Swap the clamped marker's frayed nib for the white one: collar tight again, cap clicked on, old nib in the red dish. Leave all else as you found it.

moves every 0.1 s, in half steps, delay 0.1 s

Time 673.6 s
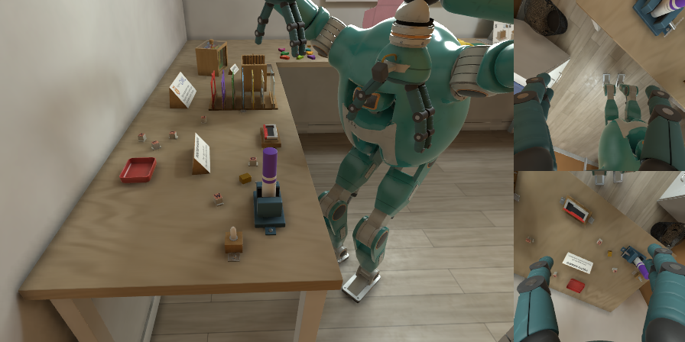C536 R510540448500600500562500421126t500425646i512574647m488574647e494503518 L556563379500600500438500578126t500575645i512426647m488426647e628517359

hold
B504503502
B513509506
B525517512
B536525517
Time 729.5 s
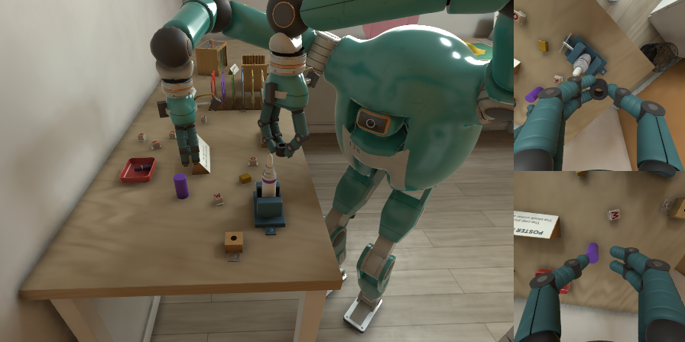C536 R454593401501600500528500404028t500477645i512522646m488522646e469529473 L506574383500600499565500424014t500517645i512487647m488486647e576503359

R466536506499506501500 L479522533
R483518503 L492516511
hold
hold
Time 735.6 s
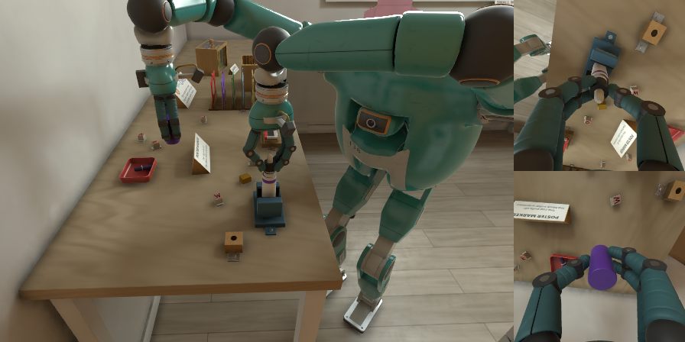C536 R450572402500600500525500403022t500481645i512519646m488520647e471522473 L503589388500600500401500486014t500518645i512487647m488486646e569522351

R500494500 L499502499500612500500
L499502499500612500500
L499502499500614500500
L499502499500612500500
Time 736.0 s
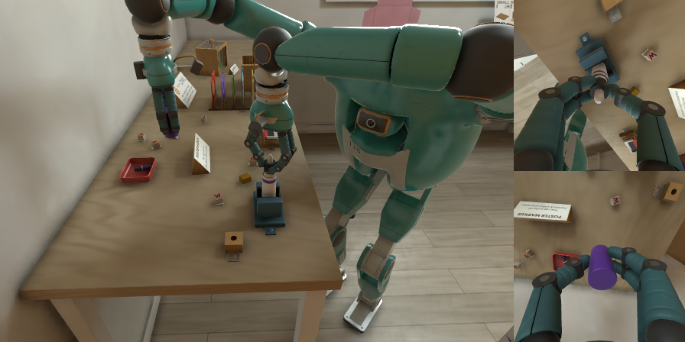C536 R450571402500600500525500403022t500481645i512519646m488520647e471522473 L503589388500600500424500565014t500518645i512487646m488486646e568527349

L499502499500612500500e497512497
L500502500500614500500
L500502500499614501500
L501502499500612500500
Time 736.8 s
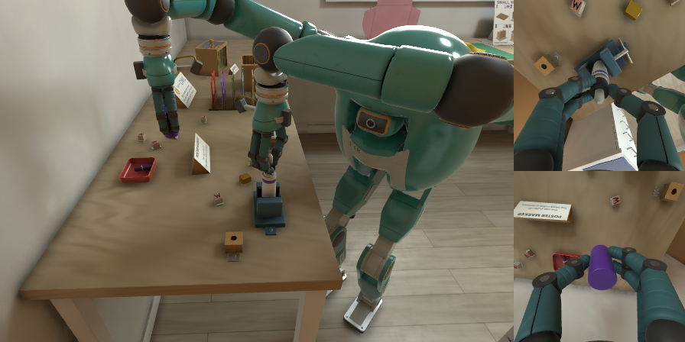C536 R449571402500600500525500403022t500481645i512519646m488520647e471522473 L503590388500600500574500567014t500518645i512488646m488487646e567534347

L501502496500610500500
L501502496499594499500
L501502496499572499500
L501502496500540500500
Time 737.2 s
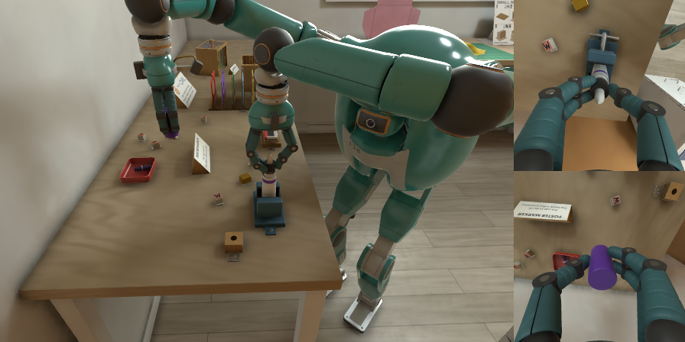C536 R449571402500600500525500403022t500481645i512519646m488520647e471522473 L504590388500600500600500499014t500518645i512487647m488487646e566537346

hold
hold
L500500500500500500500
hold
hold
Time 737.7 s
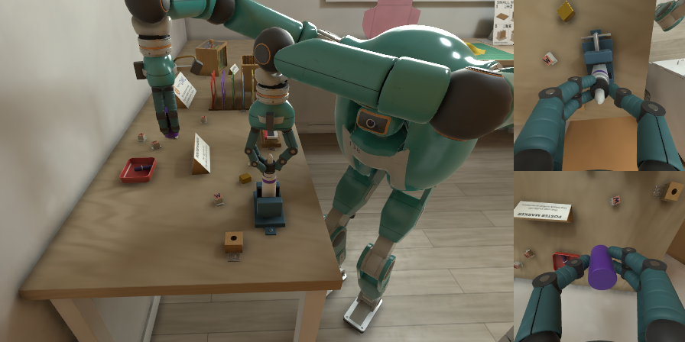C536 R449571402500600500525500403022t500481645i512519646m488520647e471522472 L504590388499600501599501487014t500518645i512487647m488487646e566537346

hold
L500500500500500500500t500483493m500512496
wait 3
Lt500484493i500512495m500511495
L500502497500498500500t500492497i500506498m500506498
L499502496499496499500t500501500i500499500m500499500
L499502496499494499500t500502500i500498500m500498500
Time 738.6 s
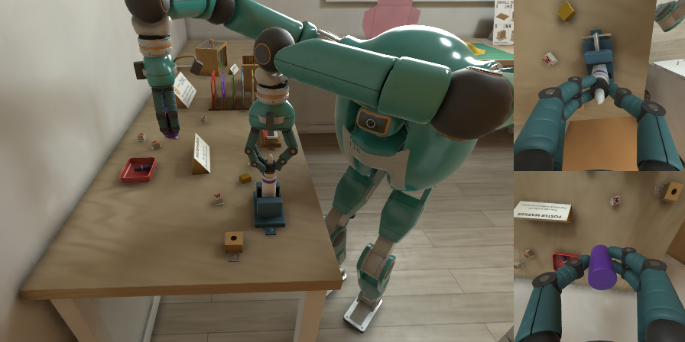C536 R450571402500600500525500403022t500481645i512519646m488520647e471522473 L503590388500600500599500488016t500519645i512487647m488486646e566537346

L499502496499490499500t500503500i500497500m500497500
L500502497500484500500t500503500i500496500m500496500
L500502500500472500500t500504500i500493500m500494500
L500500500500438500500t500503500i500492499
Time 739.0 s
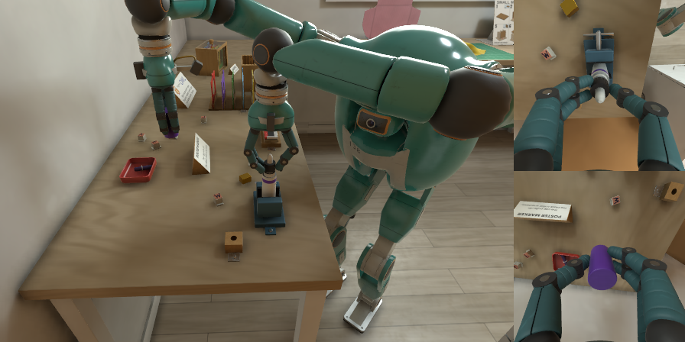C536 R449571402500600500525500403022t500481645i512519646m488520647e471522472 L503590388500600500600500501024t500523645i512482647m488482646e566537346

Rt500510497m500489496 L499500501500404500500t500500501i500495500
L500500500501390501500t500499500i500498500m500498500
L500498500501386501500
L500498500500386500500i500501500e504478504
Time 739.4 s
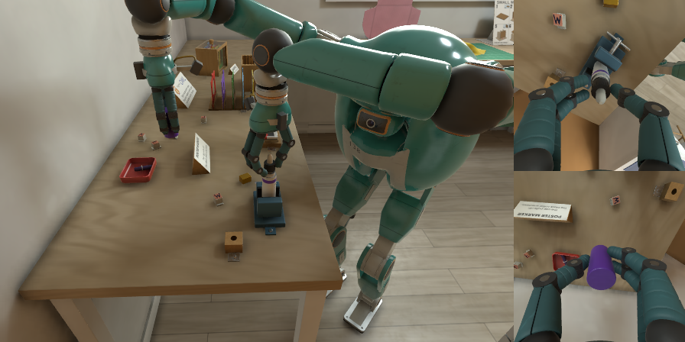C536 R449571402500600500525500403022t500480645i512518646m488520646e471522473 L503590388500600500570500571028t500523646i512477647m488478647e566535346

L499500501500386500500
L500500500500386500500
L500500500500386500500
L500500500500386500500
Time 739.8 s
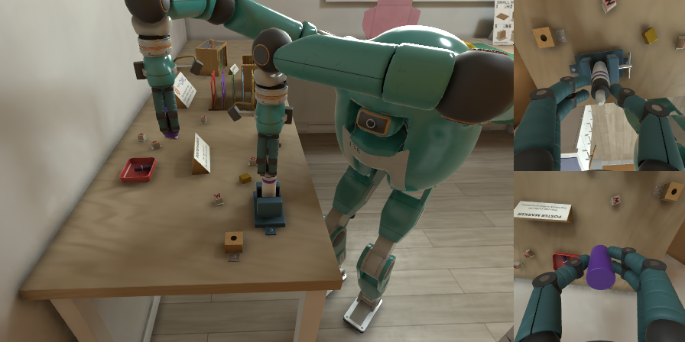C536 R449571402500600500525500403022t500480645i512518646m488519646e471522473 L503590388500600500492500600028t500523645i512478647m488478647e567531347

L500498500500386500500
L500500500500386500500
L501500501500386500500e504476507
L500500500500386500500
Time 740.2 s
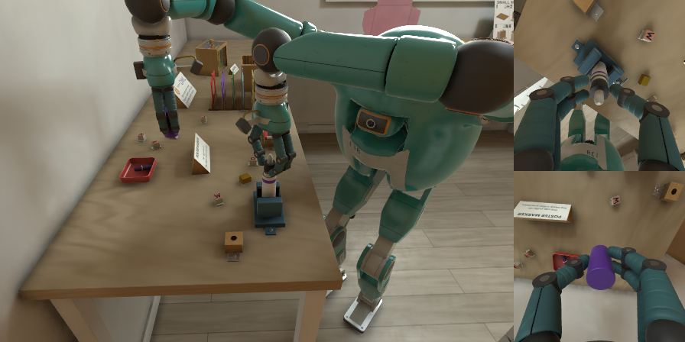C536 R449571402500600500525500403022t500480645i512518646m488519646e471522473 L503590388500600500420500559028t500523645i512478647m488478647e568528349

L500498500500386500500
L500500500500386500500
L500500500500386500500
L500500500500386500500e502476513
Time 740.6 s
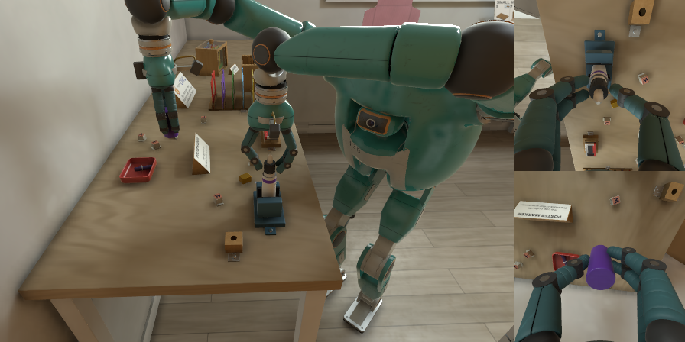C536 R449571402500600500525500403022t500480645i512518646m488519646e471522473 L503590388500600500402500478028t500523645i512478647m488478647e568524350

L501500501500386500500
L500500503500386500500
L500500500500386500500
L500500500500386500500
